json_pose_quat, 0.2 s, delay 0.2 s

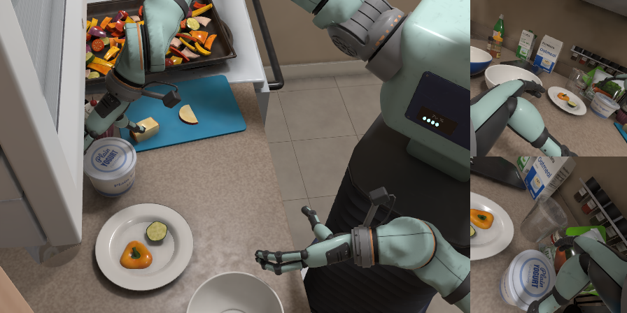R 471 -486 102, 0 0 -100, 96 -29 0, 81, tips 13 -26 94, 18 104 94, 3 106 95. L 417 -153 89, -11 -93 -36, -99 12 0, 81, tips 13 19 98, 18 -98 99, 4 -99 100. Camera 815 -10 822, -52 -32 -80, -59 81 5
{"right": {"position": [0.471, -0.486, 0.102], "rotation": [0.001, 0.803, 0.597, -0.001], "gripper": 0.081, "thumb": [0.013, -0.026, 0.094], "index": [0.018, 0.104, 0.094], "middle": [0.003, 0.106, 0.095]}, "left": {"position": [0.417, -0.153, 0.089], "rotation": [0.422, 0.547, -0.617, 0.376], "gripper": 0.081, "thumb": [0.013, 0.019, 0.098], "index": [0.018, -0.098, 0.099], "middle": [0.004, -0.099, 0.100]}}

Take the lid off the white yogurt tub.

{"right": {"position": [0.473, -0.488, 0.065], "rotation": [-0.005, 0.802, 0.597, -0.001], "thumb": [0.013, -0.022, 0.096], "index": [0.018, 0.101, 0.096], "middle": [0.003, 0.103, 0.096]}, "left": {"thumb": [0.013, 0.020, 0.099], "index": [0.018, -0.098, 0.098]}}
